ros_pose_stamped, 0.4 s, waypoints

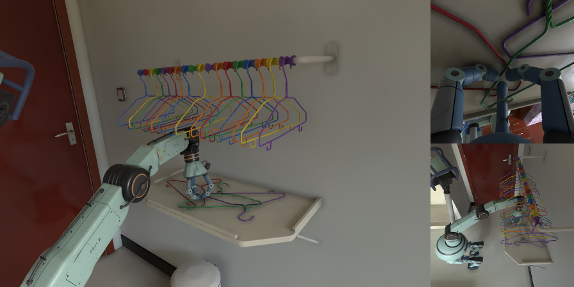R 608 64 6, -13 -28 -95, -43 -85 31, 12, tips 0 -14 132, 12 7 133, -13 7 132. Base. Camera -84 -583 490, 75 60 -27, 61 -79 -7
pose: {position: {x: 0.6076, y: 0.0639, z: 0.0059}, orientation: {x: 0.962, y: -0.227, z: -0.032, w: 0.151}}
gripper: {position: 0.0124}
thumb: {thumb_x: 0.0000, thumb_y: -0.0139, thumb_z: 0.1324}
index: {index_x: 0.0120, index_y: 0.0072, index_z: 0.1328}
middle: {middle_x: -0.0128, middle_y: 0.0072, middle_z: 0.1324}
base: {forward: 0.0000, left: 0.0000, turn_left: 0.000}

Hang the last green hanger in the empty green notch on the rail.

pose: {position: {x: 0.6072, y: 0.0630, z: 0.0044}, orientation: {x: 0.961, y: -0.227, z: -0.032, w: 0.156}}
gripper: {position: 0.0000}
thumb: {thumb_x: 0.0000, thumb_y: -0.0071, thumb_z: 0.1323}
index: {index_x: 0.0050, index_y: 0.0026, index_z: 0.1329}
middle: {middle_x: -0.0065, middle_y: 0.0040, middle_z: 0.1325}
base: {forward: 0.0002, left: 0.0000, turn_left: 0.000}
